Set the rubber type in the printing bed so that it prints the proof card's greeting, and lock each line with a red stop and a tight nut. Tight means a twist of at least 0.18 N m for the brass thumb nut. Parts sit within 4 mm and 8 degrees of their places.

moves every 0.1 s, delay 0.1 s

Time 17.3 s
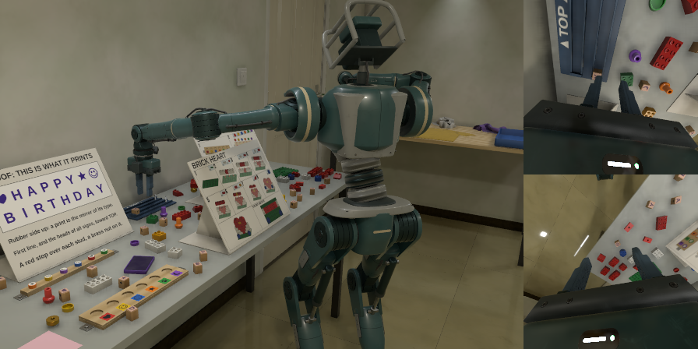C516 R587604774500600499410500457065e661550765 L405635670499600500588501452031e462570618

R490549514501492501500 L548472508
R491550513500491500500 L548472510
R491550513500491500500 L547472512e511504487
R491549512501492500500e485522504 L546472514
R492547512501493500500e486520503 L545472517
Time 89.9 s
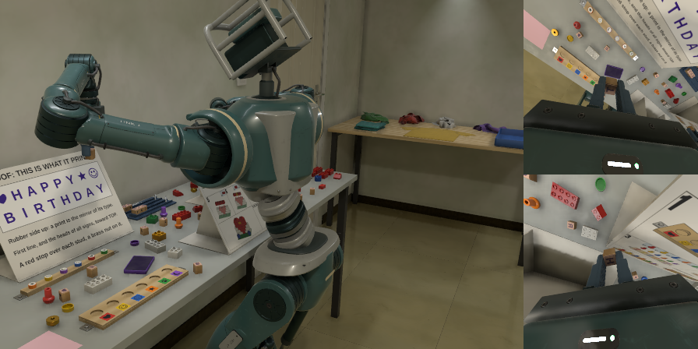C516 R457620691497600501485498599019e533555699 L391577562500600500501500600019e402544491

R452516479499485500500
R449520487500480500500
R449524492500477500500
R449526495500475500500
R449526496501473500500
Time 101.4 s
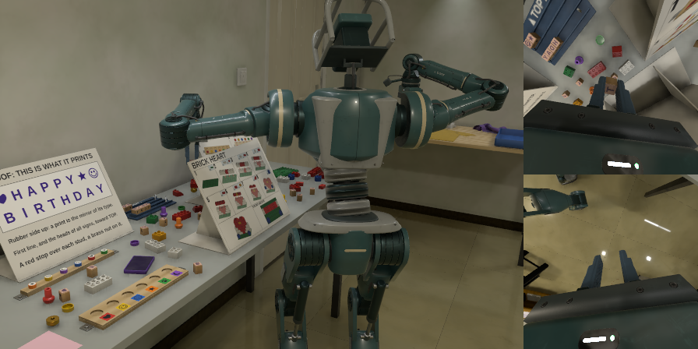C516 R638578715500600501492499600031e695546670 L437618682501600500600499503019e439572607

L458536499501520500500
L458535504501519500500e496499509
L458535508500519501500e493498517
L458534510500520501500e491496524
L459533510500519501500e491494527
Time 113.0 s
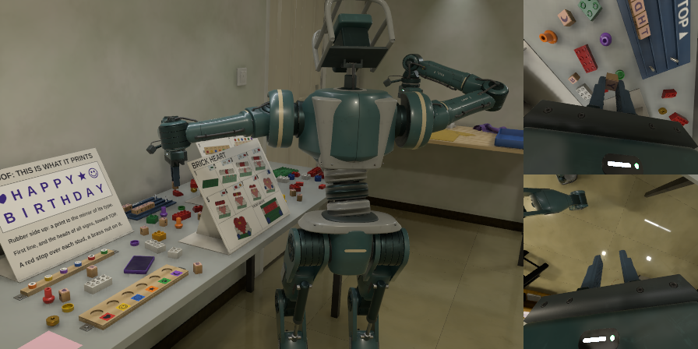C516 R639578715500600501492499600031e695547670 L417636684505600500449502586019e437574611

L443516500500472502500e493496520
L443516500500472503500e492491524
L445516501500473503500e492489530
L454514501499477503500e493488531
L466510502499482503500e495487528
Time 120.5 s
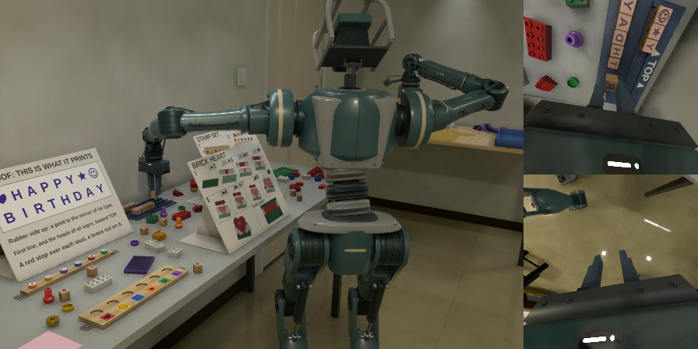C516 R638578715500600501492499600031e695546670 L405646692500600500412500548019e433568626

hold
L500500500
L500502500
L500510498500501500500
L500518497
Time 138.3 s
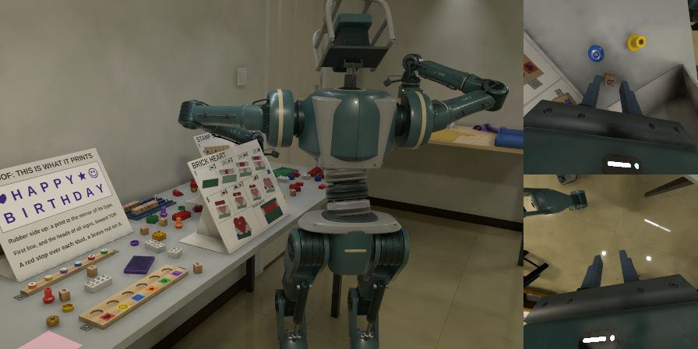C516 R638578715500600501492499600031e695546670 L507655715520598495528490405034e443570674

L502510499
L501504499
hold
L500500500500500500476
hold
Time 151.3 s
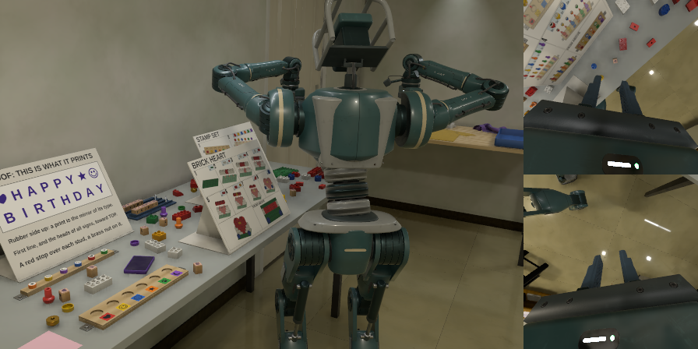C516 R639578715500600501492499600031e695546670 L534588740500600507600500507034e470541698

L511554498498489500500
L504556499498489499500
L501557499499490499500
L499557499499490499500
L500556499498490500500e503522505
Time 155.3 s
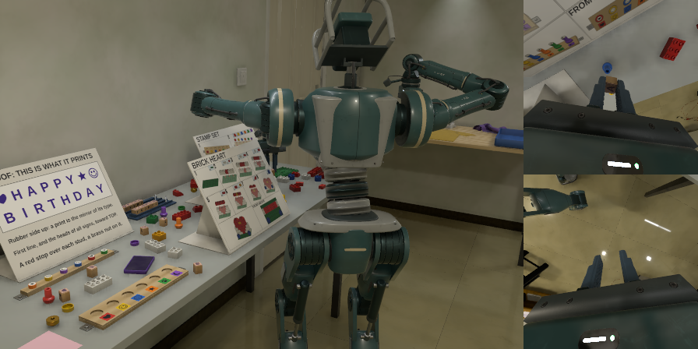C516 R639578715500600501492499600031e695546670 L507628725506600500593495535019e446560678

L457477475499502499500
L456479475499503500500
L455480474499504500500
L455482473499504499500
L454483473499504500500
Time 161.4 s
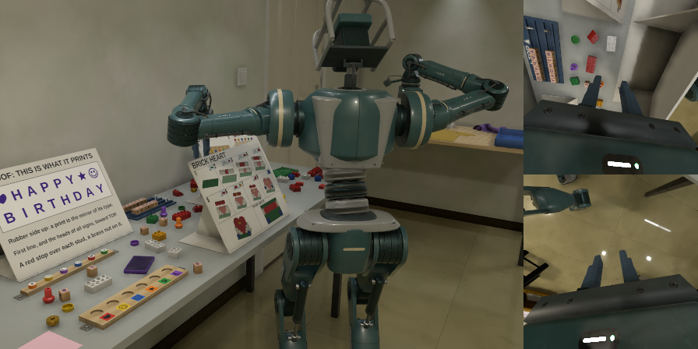C516 R638578715500600501492499600031e695546670 L451605667506600504584498446034e446565591

B501500500
B508495500
B519487500
B529480500
B532478500
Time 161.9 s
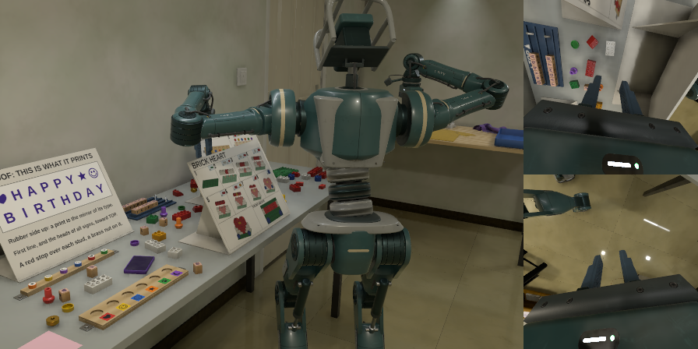C516 R644578724500600501492499600031e699546677 L457605677506600504584497446034e451565599

B526483500
B514491500
B503499495
B500502483
L500500499 B501503468
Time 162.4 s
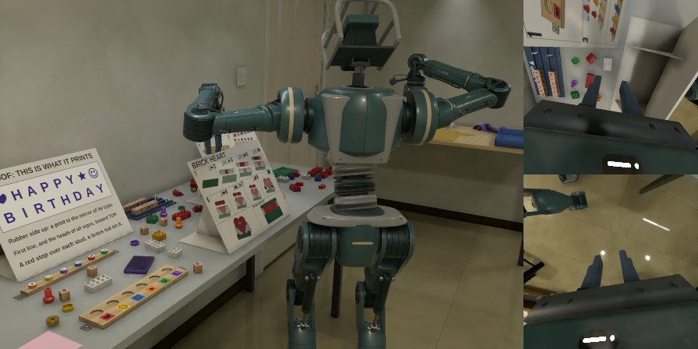C516 R649578728500600501494499600031e704546682 L461605684506600504583497444034e454565609

B503503455
B504504444
B506504436
B506504430
B506505427
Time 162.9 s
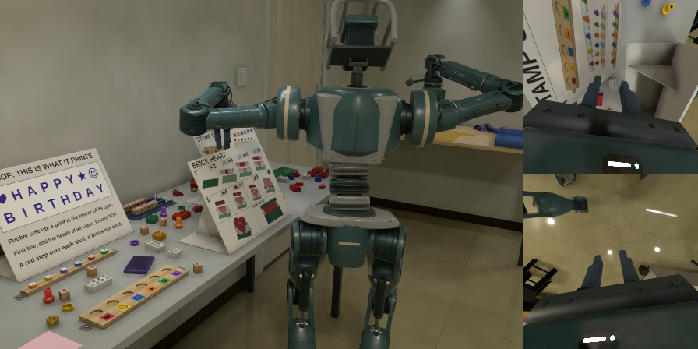C516 R666578711500600501519499598031e708546656 L473605714507600502567497426034e448565638

B506505426
B506504429
B506504436
B505504445
B503503456
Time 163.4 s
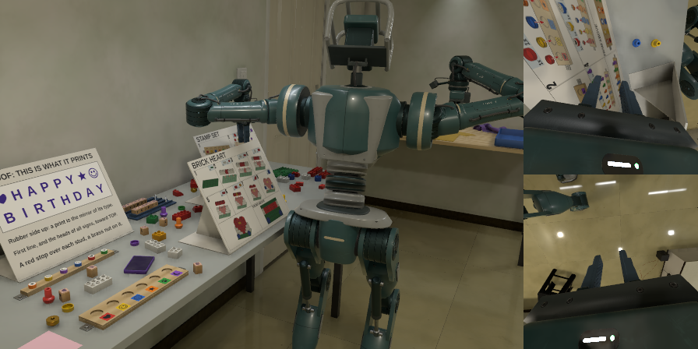C516 R677578692500600501540499592031e705546626 L490605739507600501549497413034e449565674

B502502468
B501501482
hold
hold
hold
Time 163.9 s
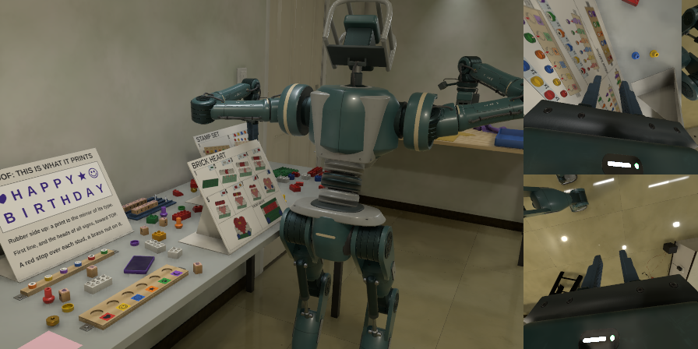C516 R679578686500600500546499589031e704546618 L495605744507600500543497410034e451565682

hold
hold
L496493514500495498500
L492485529501489496500
L489479541501484494500
L487475547501481493500
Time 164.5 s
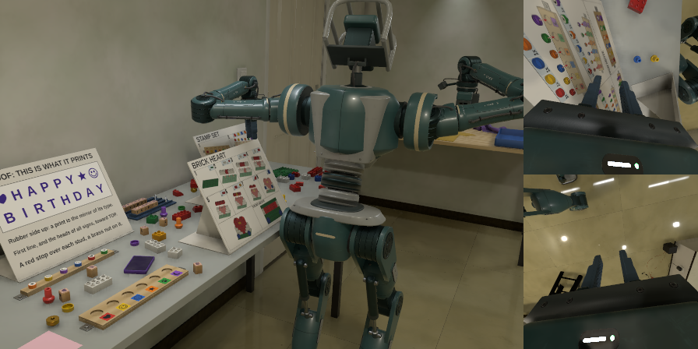C516 R679578686500600500546499589031e704546618 L493600752511599502553496415034e451564690

L486474550502481493500
L484474550502481494500e504500537
L477476546502484495500
L470482540503490497500
L462501527504502499500
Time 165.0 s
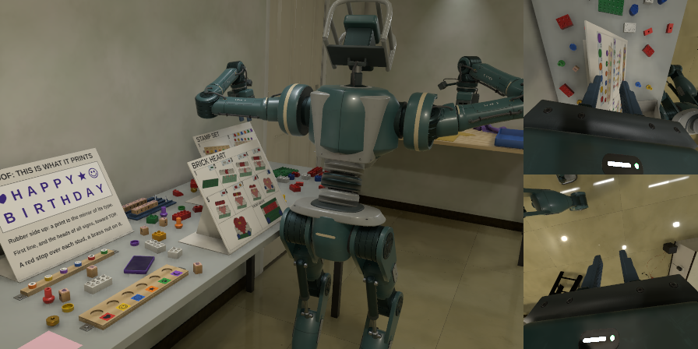C516 R679578686500600500546499589031e704546618 L484587779522597509576489436034e454563708

L459522515504512500500
L465540506503517500500
L474550501502518500500
L480555498501517500500e498504495
L483556498501516499500e499504500
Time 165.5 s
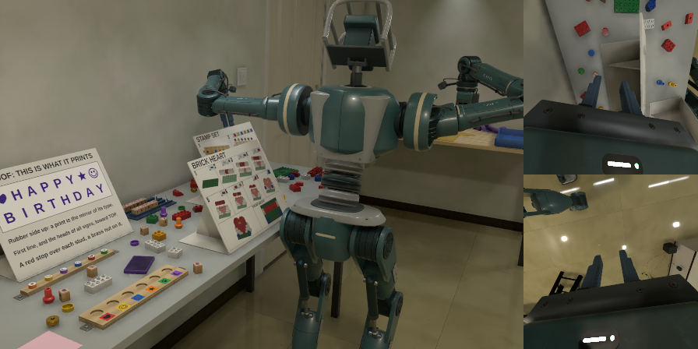C516 R679578686500600500546499589031e704546618 L467604785526596508559491419034e454563706

L485556498500516499500e500502505
L486556497500516500500e502501510
L486556497500515500500e503502515
L486553498500514500500e506503521
Re500499500 L488543498500512500500e507504520
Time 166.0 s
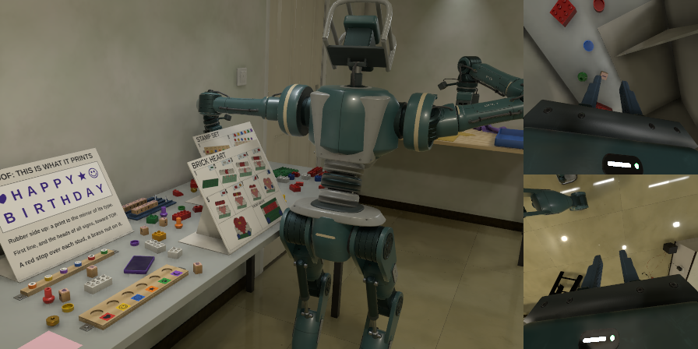C516 R679578686500600500546499589031e704547618 L459638784528596499530490405034e456565714

L491531499500509500500
L495516500501505500500
hold
hold
hold
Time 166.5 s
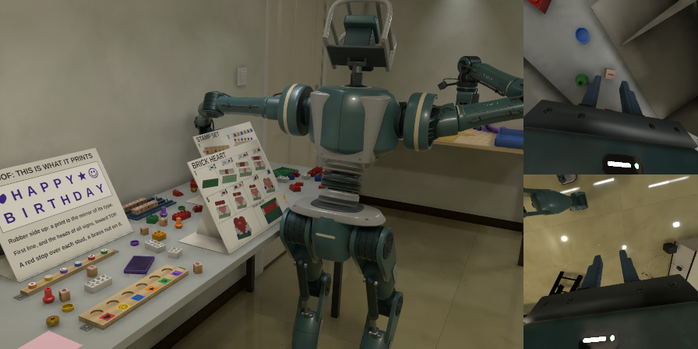C516 R679578686500600500546499589031e704546618 L456646784528596497522490403034e458565718

hold
hold
L506513501500498500500
L511525502500497500500
L511526501500498500500
L506519500
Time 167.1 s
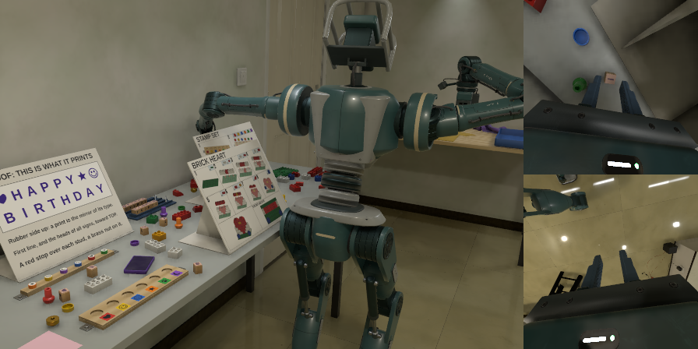C516 R679578686500600500546499589031e704546618 L460654785528596497525490404034e459566721

L503510500
hold
hold
L500500500500500500476
hold
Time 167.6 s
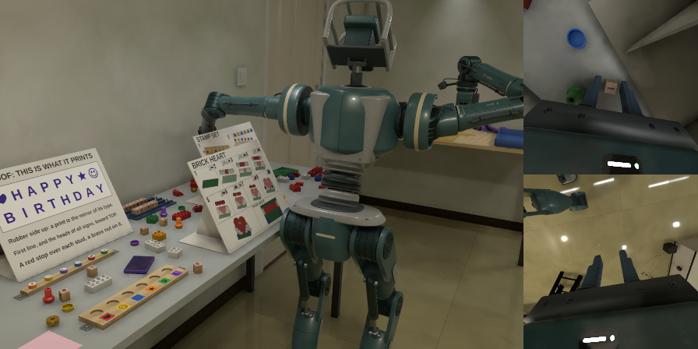C516 R679578686500600500546499589031e704546618 L460657785528596498525490404034e460566722

hold
hold
hold
hold
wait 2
L500485500
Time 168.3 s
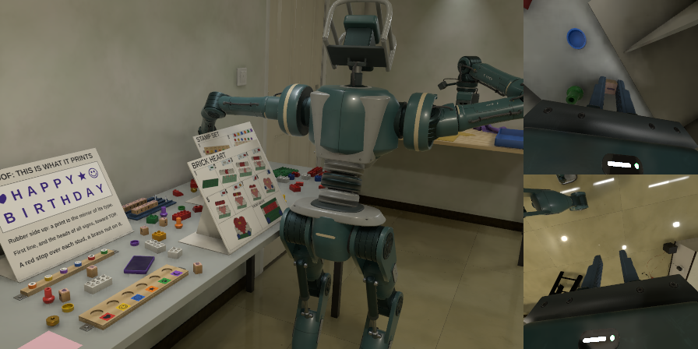C516 R679578686500600500546499589031e704546618 L460657785528596498525490404019e460566722

L502468502
L508459510500502500500
L515458521500504500500
L522462530500505500500
L525465534500505500500
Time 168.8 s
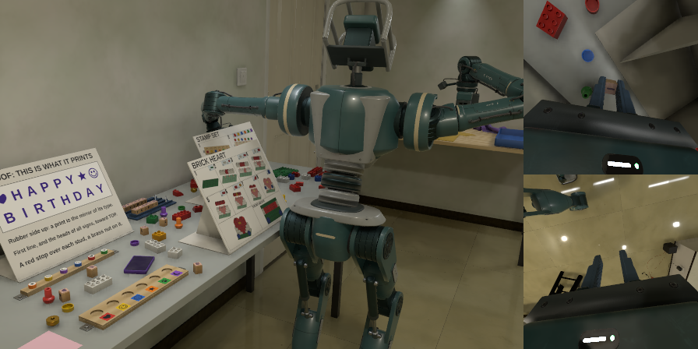C516 R679578686500600500546499589031e704546618 L468635794528596497519491402019e459565721

L527466535500505500500
L529466535501505500500
L532466532501505500500
Re500500501 L534465528501505500500e520491527
L536465525501505500500
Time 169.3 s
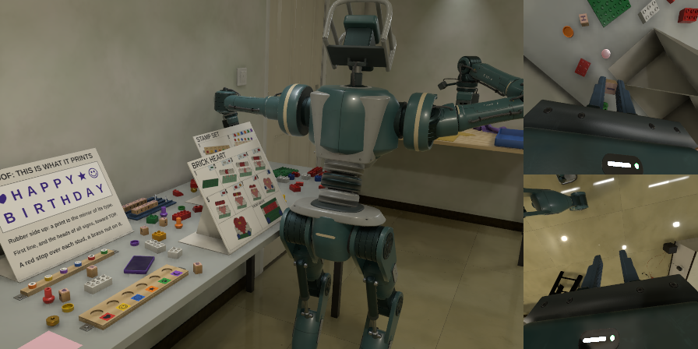C516 R679578686501600500546499589031e704546618 L485616811528596495510492401019e470563736

L538464521501505500500
L541466515500505501500
L543465512501505500500
L544466507501505500500
L545467502501505500500
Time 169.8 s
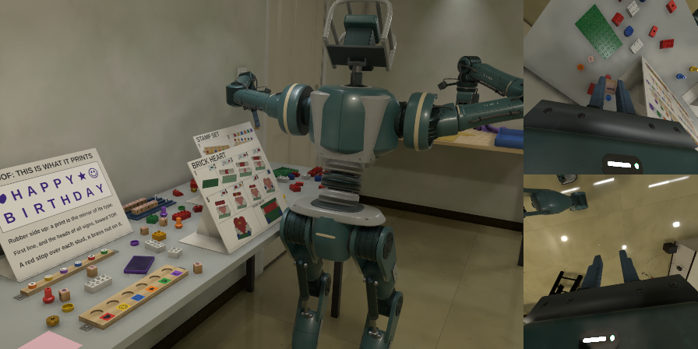C516 R679578686500600500546499589031e704546618 L506598816526596494501493400019e480557746

L547469498501505500500
L547469495500505499500
L547470491500505499500
L545472490501505500500e513486507
L536478491501504500500
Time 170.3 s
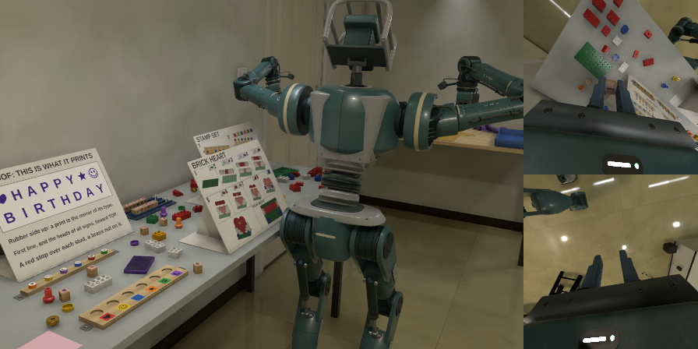C516 R679578686500600500546499589031e704546618 L533581811525596493491495401019e487551750

L526484494500503499500
L513492497
L504498499
hold
hold
hold
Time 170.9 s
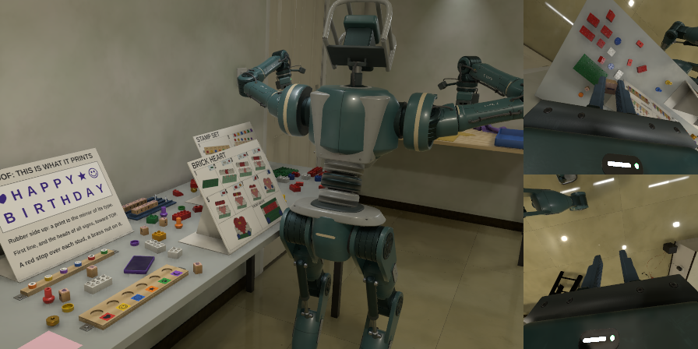C516 R679578686500600500546499589031e704546618 L538578810526596492489495401019e489549751

B500500504
B499499510
B499499517
B499499523
B499499530
B498498537
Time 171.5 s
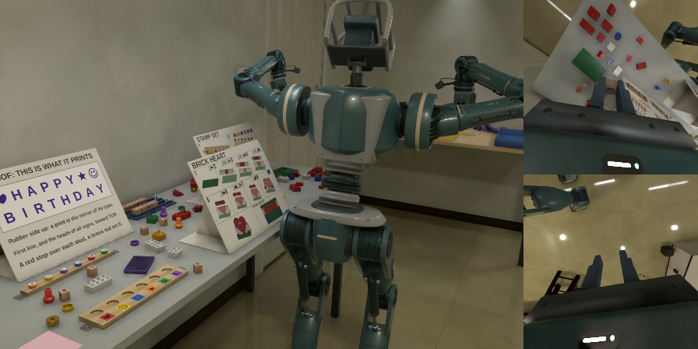C516 R677578692500600500541499591031e706546627 L529578807527596494495495400019e482549744

B498498543
B497497549
B497497554
B497497559
B497497564
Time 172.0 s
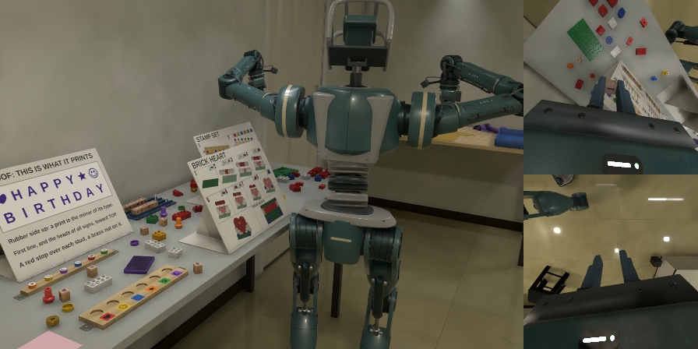C516 R667578710500600500521499598031e708546651 L498578793527596499516495401019e466549723

B497496569
B497496573
B496496576
B496496578
B496496580
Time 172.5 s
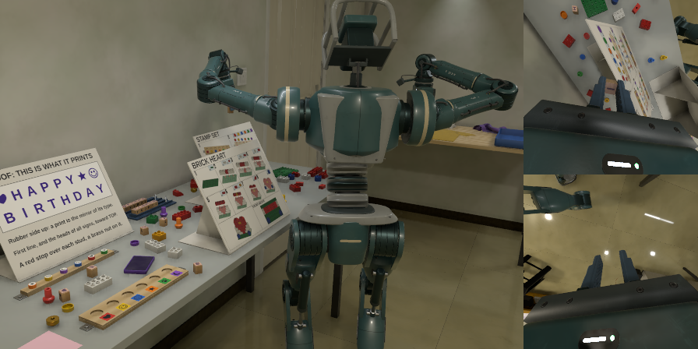C516 R649578729500600500496500600031e703546685 L465578767527596506539495408019e450549688

B496495582
B496495584
B496495585
B496496585
B496496584
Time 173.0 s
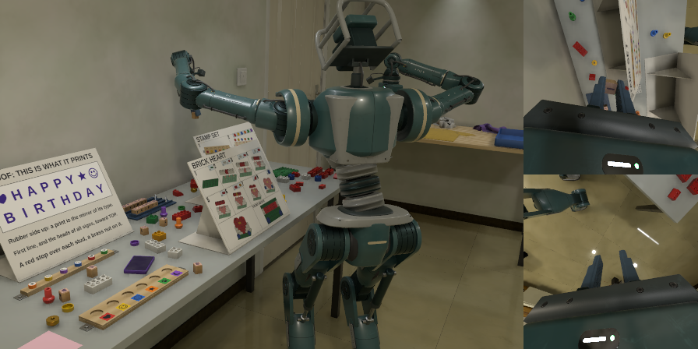C516 R618578747500600500462500593031e686546721 L432578720523596515569495427019e445549645

B496496582
B496495581
B496495579
B496496575
B497497572
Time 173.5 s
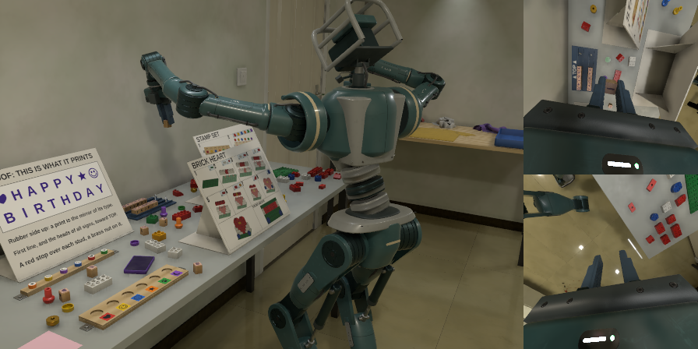C516 R588578753500600500436500577031e660546749 L419578672517596521587495451019e453549604

B497497569
B497496565
B497496559
B497497554
B497498549
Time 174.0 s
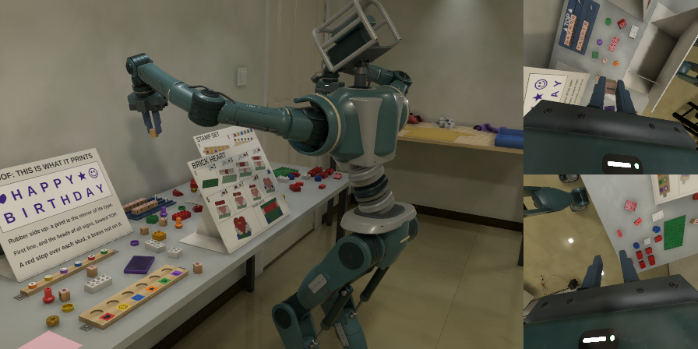C516 R566578752500600500421500562031e634546764 L418578636512596525596495471019e468549575

B498498543
B499498537
B499498530
B499499524
B499499517
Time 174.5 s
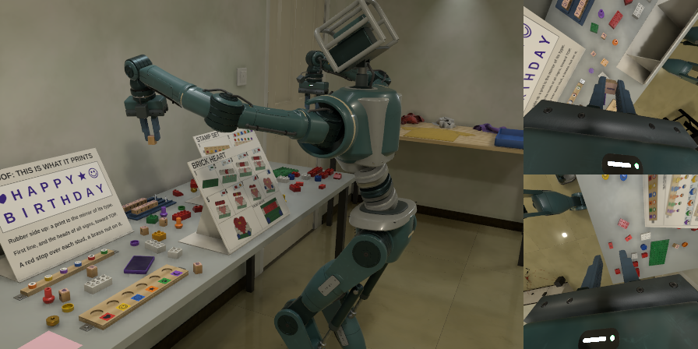C516 R550578748500600500413500549031e619546770 L422578611509596526599495486019e479549560

B499500510
B501500503
B512500500
B527500500
B542501500
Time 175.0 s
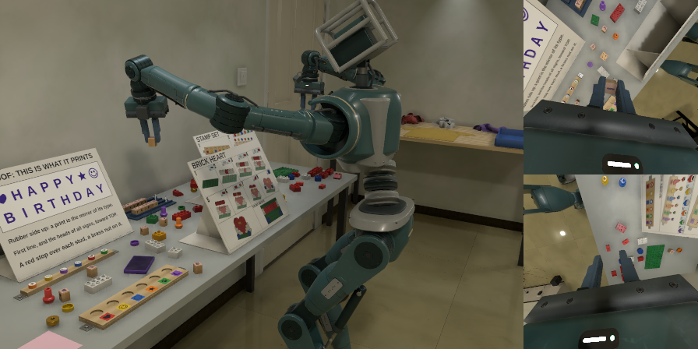C516 R545578750499600501412499547031e612546773 L419577610508596526599495488019e476549561

B550501500
B551501500
B543501500
B530501500
B513500500
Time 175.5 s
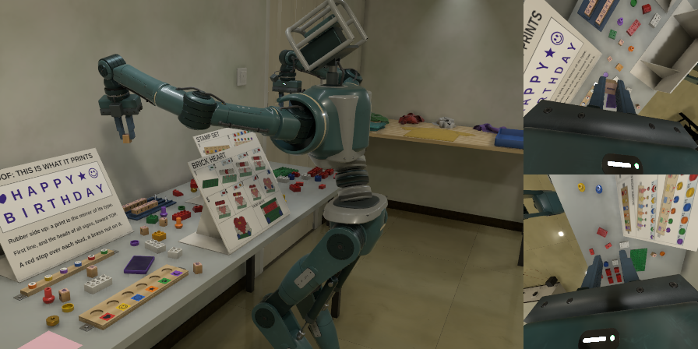C516 R523578762500600500412500548031e591546784 L396578622509596526599495488019e455549573

hold
hold
hold
hold
hold
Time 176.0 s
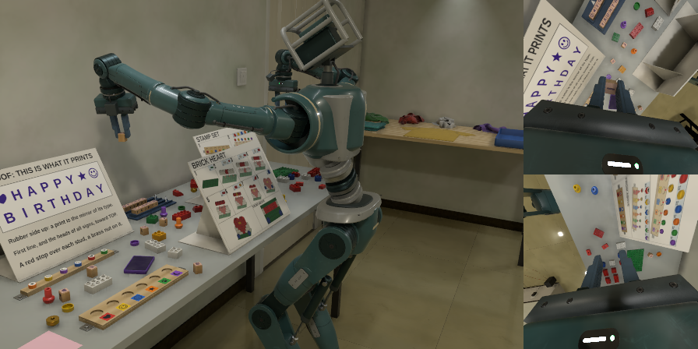C516 R523578761500600500412499547031e591546785 L397578622508596526599495488019e455549573

hold
R505508511500502500503
R509517523500505500500
R513525533499507500500
R515529538499508500500
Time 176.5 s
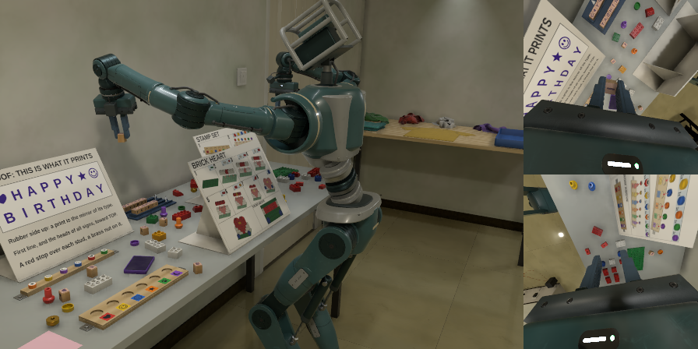C516 R526583768500600500414500552034e597552784 L397578622508596526599495488019e454549573

R515531541500509500500
R513532541501509500500
R509533541501508500500
R504534541500508500500
R498535540500509500500
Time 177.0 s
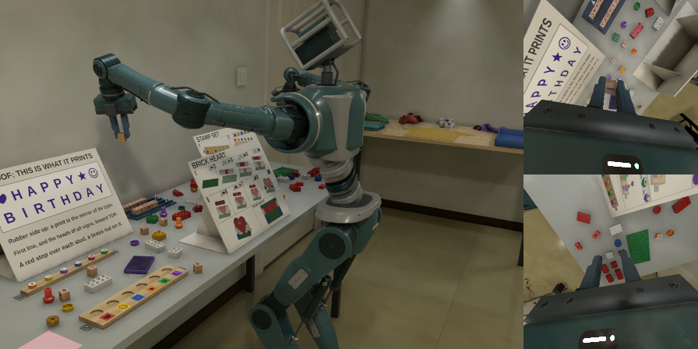C516 R533602792500600499425500566034e607561782 L397578622508596526599495488019e454549573

R494537538501509500500
R488537536501508500500
R483537535500508500500
R477536532500509501500e469495508
R472536530501509501500e463494508
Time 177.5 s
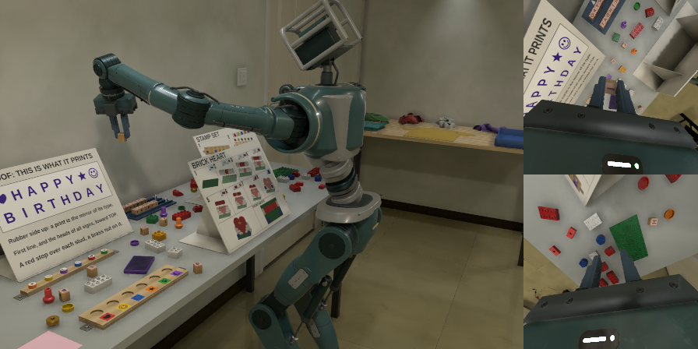C516 R529621810501600499435501576034e597560785 L397578622508596526599495488019e454549573

R468535527501509501500
R466535525501509500500
R465535524500508501500
R465533522500508501500
R471526518501507501500
